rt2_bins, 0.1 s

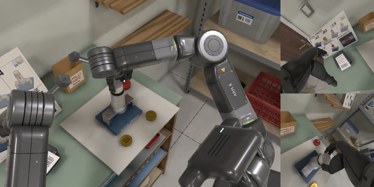R 558 -242 200, 0 0 -100, 15 -99 0, 36, tips 15 20 124, 24 71 125, 6 71 125, -10 42 56, -22 42 51. L 601 92 298, 0 0 -100, -100 0 0, 96, tips 15 12 123, 21 -106 124, 4 -106 125, -13 -107 122, -28 -104 102. Base. Camera 199 254 858, 31 -58 -76, -87 -49 2

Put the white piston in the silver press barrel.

0 128 128 125 128 128 128 198 128 128 128 128 128 128 128 128 128 128 128 128 128 128 128 128 128 128 128 128 128 0 128 128 128 128 128 128 128 128 128 128 128 128 128 128 128 128 128 128
